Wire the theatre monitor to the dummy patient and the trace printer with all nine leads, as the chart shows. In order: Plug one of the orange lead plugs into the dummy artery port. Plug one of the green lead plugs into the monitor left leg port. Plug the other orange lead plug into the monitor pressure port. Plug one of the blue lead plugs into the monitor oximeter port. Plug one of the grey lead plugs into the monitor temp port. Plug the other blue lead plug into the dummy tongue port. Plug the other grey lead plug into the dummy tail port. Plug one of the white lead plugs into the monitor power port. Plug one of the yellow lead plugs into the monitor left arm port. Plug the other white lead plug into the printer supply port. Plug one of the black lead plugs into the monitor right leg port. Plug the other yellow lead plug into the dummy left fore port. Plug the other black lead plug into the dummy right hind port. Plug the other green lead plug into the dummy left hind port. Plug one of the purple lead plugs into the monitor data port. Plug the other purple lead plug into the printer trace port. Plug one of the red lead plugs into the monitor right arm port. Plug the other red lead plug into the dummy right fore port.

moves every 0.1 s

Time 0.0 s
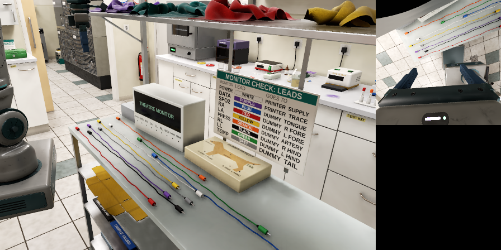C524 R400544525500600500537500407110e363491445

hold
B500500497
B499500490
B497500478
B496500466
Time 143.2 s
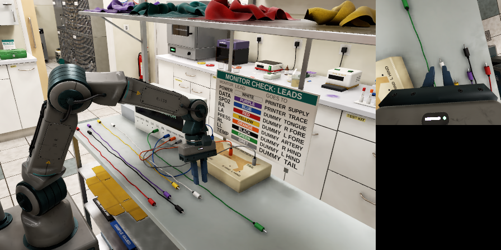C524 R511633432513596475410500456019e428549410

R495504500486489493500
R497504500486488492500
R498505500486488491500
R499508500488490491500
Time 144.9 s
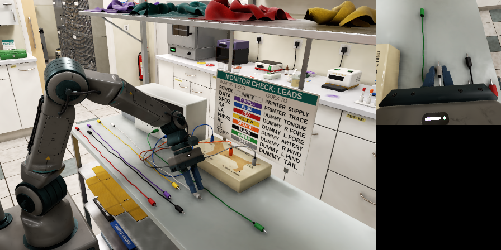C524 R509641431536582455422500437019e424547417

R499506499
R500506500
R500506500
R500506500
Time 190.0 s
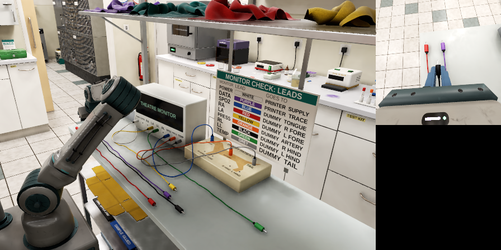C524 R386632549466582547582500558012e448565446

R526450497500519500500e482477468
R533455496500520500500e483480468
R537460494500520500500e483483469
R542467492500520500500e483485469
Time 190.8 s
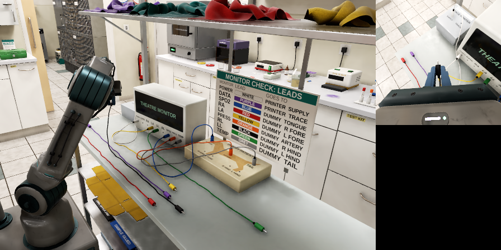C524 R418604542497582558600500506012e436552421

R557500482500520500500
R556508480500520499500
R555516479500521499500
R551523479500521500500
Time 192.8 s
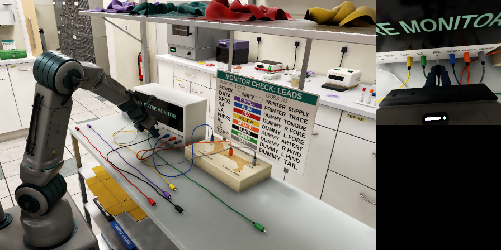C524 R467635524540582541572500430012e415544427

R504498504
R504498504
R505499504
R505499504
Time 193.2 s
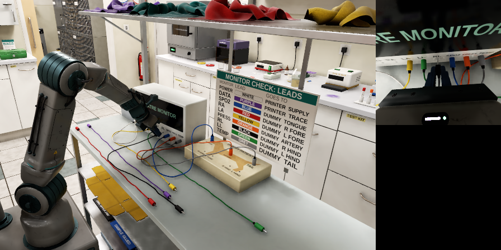C524 R468634525540582541572500430012e418545428

R505500504
R504500504
R504500505
R505499505
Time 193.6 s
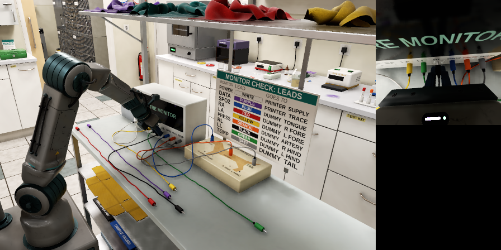C524 R470634527540582541572500430012e420545429

R506499506
R506499506501500500500
R507500507
R508500508
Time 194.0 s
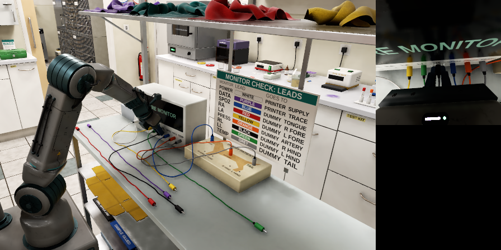C524 R471634528540582540571500430012e423547429

R507500508
R501500501500500500500
R501500501501500500500
R501500500501500499500
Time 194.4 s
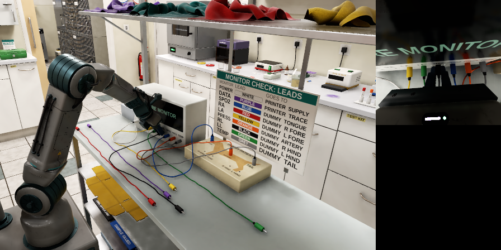C524 R471634528540582541571500430012e423546429

R501500501
hold
hold
R502499502
hold
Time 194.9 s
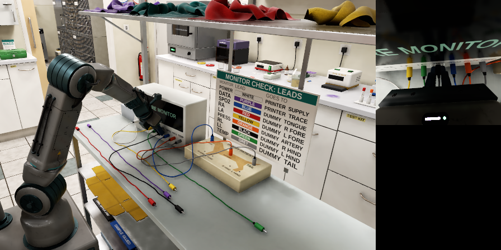C524 R471634528540582540571500430012e423546430

hold
R501500501
R499500500
R499500499
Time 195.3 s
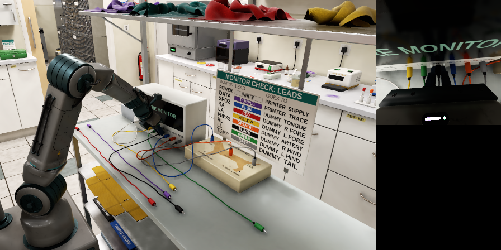C524 R471634528540582541571500430012e422546430

hold
hold
R499499499500500500510
hold
hold
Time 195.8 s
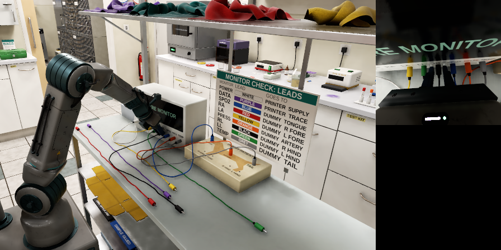C524 R471634528540582541571500430022e422546429

hold
R500499499500501500500
R499492496501506500500
R499485493501511499500
R501482488501516498500
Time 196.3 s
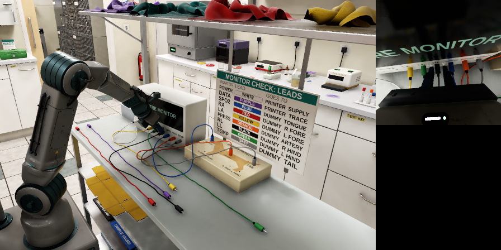C524 R471631526544581538566500425022e417544430

R505485484501518498497
R509488477501520499500
R511490472501520499500
R513492464501520498500
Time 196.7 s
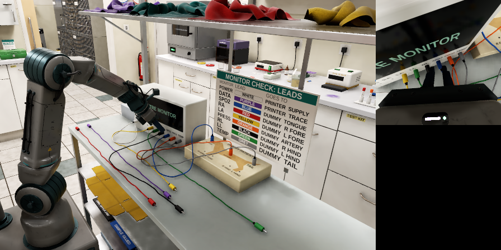C524 R474626518554580527544501410019e407542430

R514495457500520498500
R514496451500520498500
R515498446500520498500
R514499443500520497500
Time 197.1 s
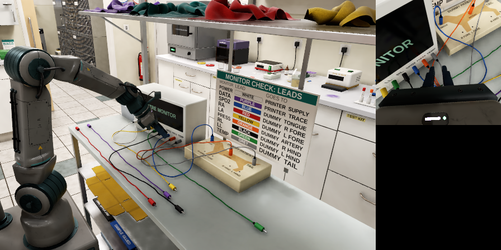C524 R479624499561578511518500402019e394540430

R513502442500520498500
R512503443500520498500
R511504445500520498500e485501504
R510505449499520498500e492501505
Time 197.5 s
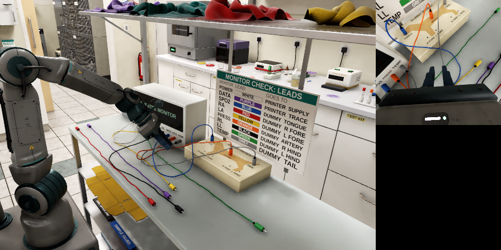C524 R484625476564576494490501401019e385540431

R509506453499520498500e499500503
R507507457499520498500
R505507461499520498500
R505507465499520498500
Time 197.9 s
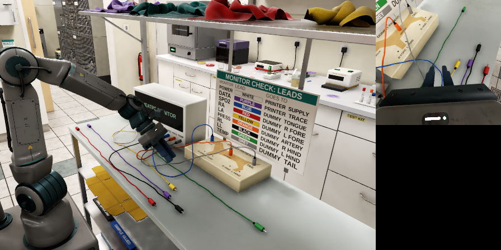C524 R487628458562575476463501407019e387540431

R505508468498519498500
R504509471498519498500
R502510475498520498500
R502510478499520498500
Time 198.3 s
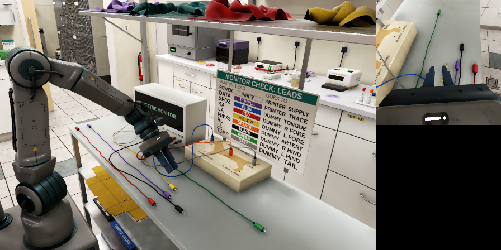C524 R489632446555572458439500421019e397540428

R502511481499519499500
R502513485499517499500
R502515489498513499500
R501510494499508499500
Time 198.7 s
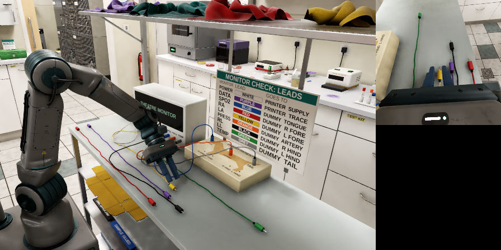C524 R490636440545571446423500436019e412543423

R500504498
hold
hold
hold
R499501501
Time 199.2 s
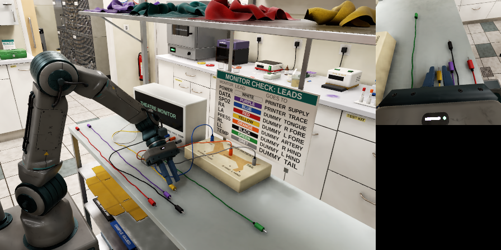C524 R490638440543570444421501439019e414543423

R498502502500500501500
R498503503500501501500
R498504504
R498504504500501500500
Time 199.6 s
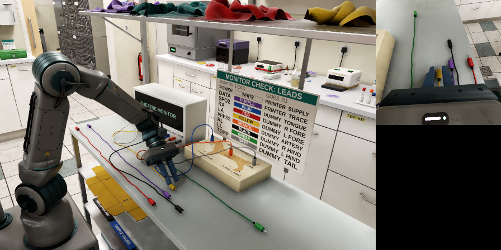C524 R489639441542571444420500440019e416544423

R497504503
R498505502
R499506500
R500506500
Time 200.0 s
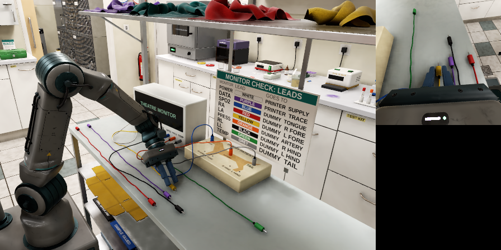C524 R488641442542571443420500440019e418544423

R500506500
R500506500
R500506500
R500506500
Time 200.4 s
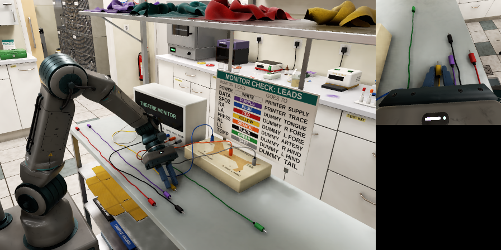C524 R488644442542571443420500440019e420545423

R500506500
R500500500
hold
hold
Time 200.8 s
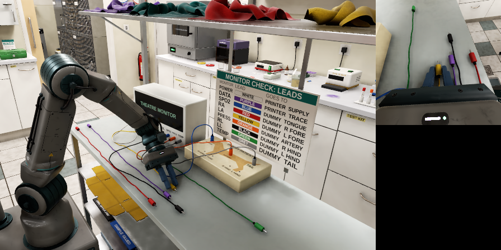C524 R488644442542571443420500440019e420545423

hold
hold
hold
R500500499500500500481
hold
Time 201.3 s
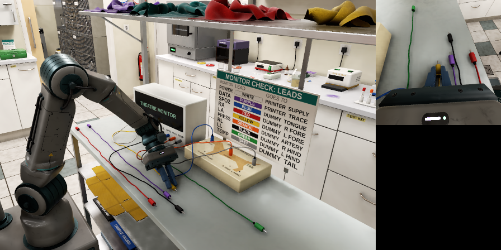C524 R488644442542571443420500440012e420545423

hold
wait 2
R502492501504501504500
R503482504509501508500
R506476506514501510500
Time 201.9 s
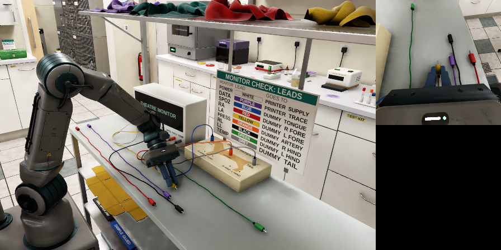C524 R489641442538576447419499441012e416544423

R508476509516501511500
R511478511517501512500
R512479513518501512500
R514479514518501512500e514504485
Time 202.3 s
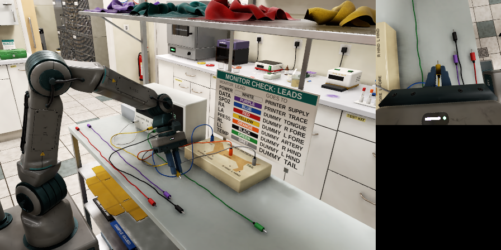C524 R493632446524591466418500442012e412543420

R517479517517501512500
R522481520517501513500
R525482525517501513500
R529484529518501512500
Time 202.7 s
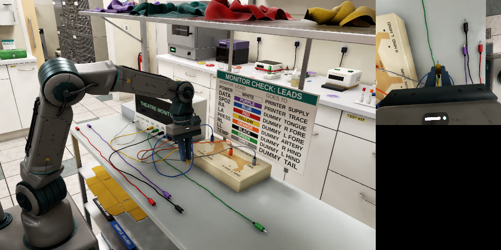C524 R501623454507599489418499443012e425547413

R532487532518501511500
R532492532518501511500e554533492
R529497529517501512500
R521500521514501510500
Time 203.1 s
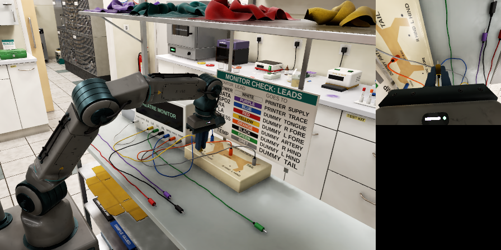C524 R513619466490599513417499444012e445560410

R512501513509501506500
R507500508507501503500
R505500506506501503500
R506501505506501504500
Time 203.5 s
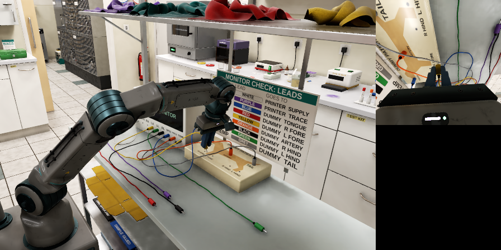C524 R517620470484596525416500445012e452565409

R506501506506500504500
R508502508510500506500
R510503510514501509500
R511504510517501511500
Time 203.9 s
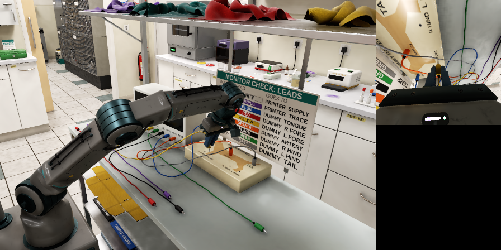C524 R520621473476590537416500446012e458572408

R509504509518501511500e522530489
R506504506514501509500e517525489
R504504503509501506500
R501503502506501504500
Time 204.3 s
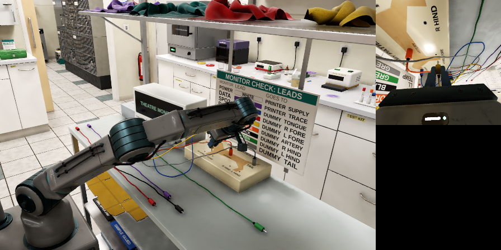C524 R523622476466577554415499447012e465581404

R501504502505501503500
R502504501505500503500
R502504502505500503500
hold
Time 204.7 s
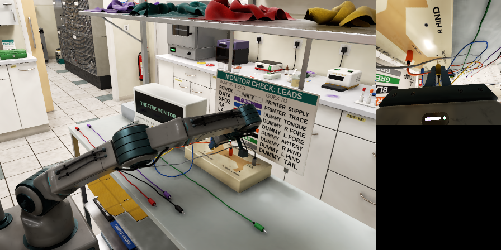C524 R524624477463572559415500447012e467585403

R500501500502500501500
hold
hold
hold
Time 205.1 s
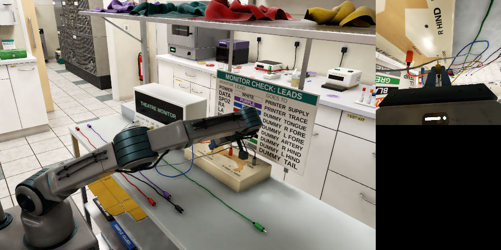C524 R524624477462570560415500447012e467585402

R500502499
R501504498
R502505497
R502505497501501500500
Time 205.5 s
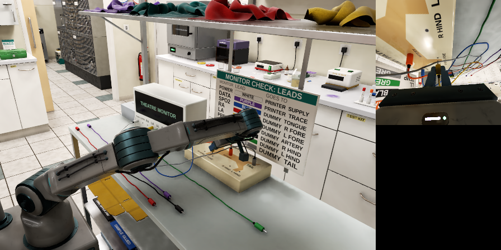C524 R524626476462570560415500447012e467586402

R501505498
R500505499
R500506500
R500507500
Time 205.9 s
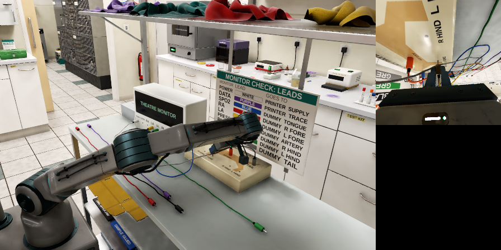C524 R524628475463570561415500448012e467586401

R500507500
R500508500
R500508500
R500508500
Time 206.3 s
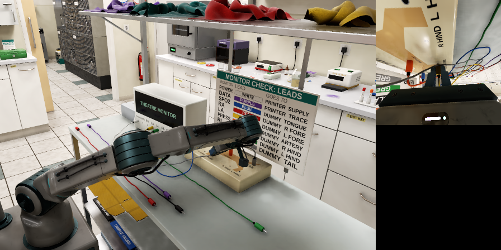C524 R524629475463569562415501448012e467587400

R500510501
R500512501
R500513501
R500512500
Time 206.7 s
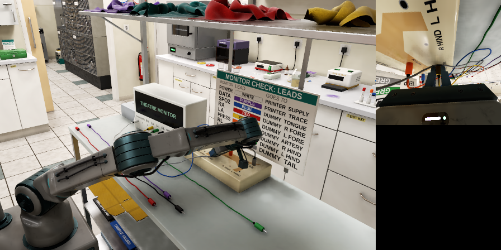C524 R524631475463569562415501448012e468588400

R500514501
R500501501
hold
R500501501499500500500
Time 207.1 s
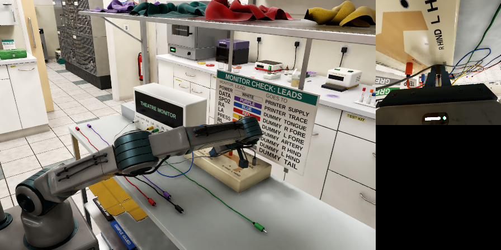C524 R524631475463570561415500448012e467587400

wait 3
R500502501499500500500
R500503501
hold
hold
R500501500
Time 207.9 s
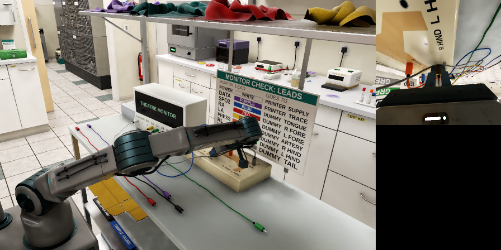C524 R524631475463569561415500448012e468587400

R500499500
hold
hold
R500498501500500500510
hold
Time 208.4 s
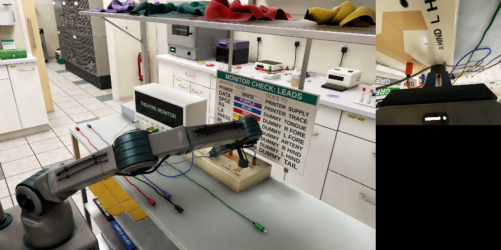C524 R524630476463570561415500448022e467587400

R499499500
hold
R502496496
R507488489
